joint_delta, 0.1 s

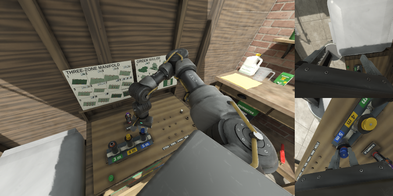R joints 102 39 -118 132 -69 -6 56, 391 -260 152, -1 0 -100, 83 56 -1, 25. L joints 140 46 -132 121 -72 27 -151, 441 354 346, 0 0 -100, 80 -60 0, 110. Torso joints 818. Base. Camera 116 -56 694, 58 -51 -64, -66 -75 0

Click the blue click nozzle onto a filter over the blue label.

R506500502503497505504512 L500501500502500499501500 B500500500
